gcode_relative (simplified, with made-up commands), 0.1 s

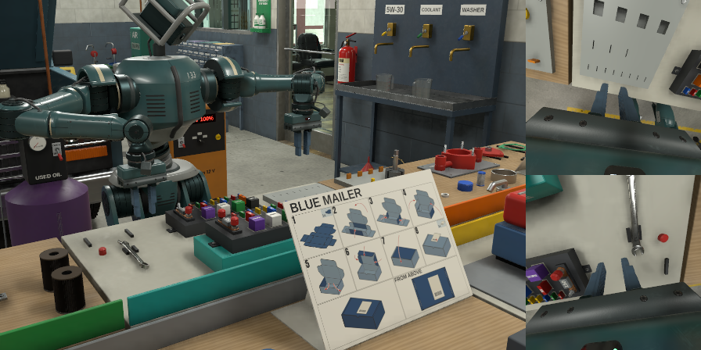R 413 -231 939, 0 1 -100, -2 -100 -1, 29. L 346 321 997, 0 0 -100, -2 -100 0, 20. Base. Camera 1672 -718 1431, -79 53 -29, 56 83 0

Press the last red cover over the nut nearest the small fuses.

T1 G91 G1 X1.0 Y-22.6 Z-5.3
